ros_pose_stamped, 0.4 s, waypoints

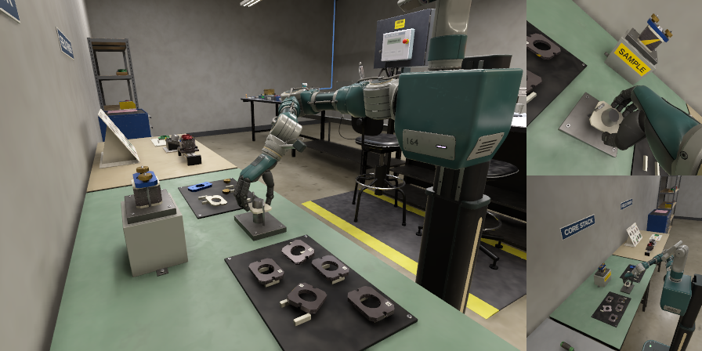R 451 -232 60, 1 2 -100, 100 -2 1, 51, tips 15 13 124, 21 79 125, 4 79 126, -13 73 122, -28 76 109. Base. Camera 780 460 390, -43 -85 -31, -89 46 -3
pose: {position: {x: 0.4508, y: -0.2325, z: 0.0603}, orientation: {x: -0.714, y: -0.701, z: -0.011, w: 0.003}}
gripper: {position: 0.0511}
thumb: {thumb_x: 0.0147, thumb_y: 0.0131, thumb_z: 0.1242}
index: {index_x: 0.0212, index_y: 0.0793, index_z: 0.1252}
middle: {middle_x: 0.0044, middle_y: 0.0792, middle_z: 0.1256}
ring: {ring_x: -0.0127, ring_y: 0.0734, ring_z: 0.1218}
little: {little_x: -0.0277, little_y: 0.0756, little_z: 0.1091}
base: {forward: 0.0000, left: 0.0000, turn_left: 0.000}

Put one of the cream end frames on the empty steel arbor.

pose: {position: {x: 0.4508, y: -0.2325, z: 0.0283}, orientation: {x: -0.710, y: -0.704, z: -0.013, w: 0.005}}
gripper: {position: 0.0370}
thumb: {thumb_x: 0.0154, thumb_y: 0.0281, thumb_z: 0.1222}
index: {index_x: 0.0210, index_y: 0.0716, index_z: 0.1244}
middle: {middle_x: 0.0038, middle_y: 0.0721, middle_z: 0.1246}
ring: {ring_x: -0.0127, ring_y: 0.0714, ring_z: 0.1208}
little: {little_x: -0.0276, little_y: 0.0755, little_z: 0.1091}
base: {forward: 0.0000, left: -0.0007, turn_left: 0.000}
